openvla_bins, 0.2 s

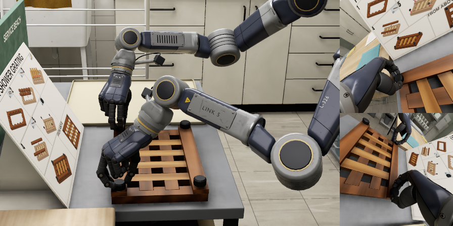R -137 30 1440, -2 91 41, -25 39 -89, 21, tips 16 30 124, 23 65 125, 6 66 125, -10 43 56, -22 41 51. L -112 152 1162, -2 92 40, 96 -10 27, 20, tips 16 -30 124, 23 -66 125, 5 -65 124, -10 -43 56, -22 -41 51. Base. Camera 1545, 2 -91 -41

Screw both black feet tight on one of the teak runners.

128 128 128 128 128 128 17 126 121 132 128 132 130 128 131 130 128 128 128 128 129 127 128 128 128 128 130 130 15 128 128 128 128 128 128 128 128 128 128 128 128 128 128 128 128 128 128
